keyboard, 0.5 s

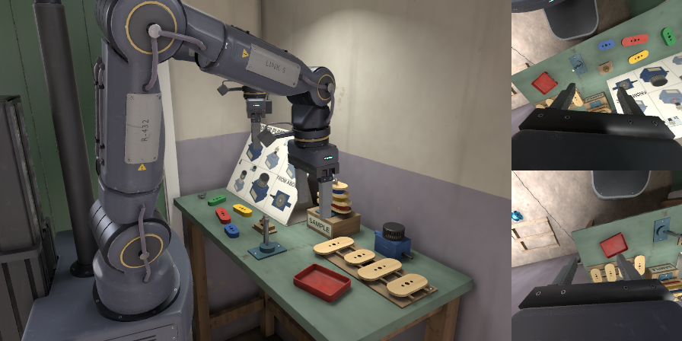R 105 278 681, 5 100 2, -37 0 93, 75. L -5 231 1037, 0 100 0, -6 0 100, 79. Base. Camera 528, -1 29 96, 100 2 0

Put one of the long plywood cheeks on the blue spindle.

R> d36 f77 w106 i3 q4 l6 x11 L> a50 f101 w66 e32 x29
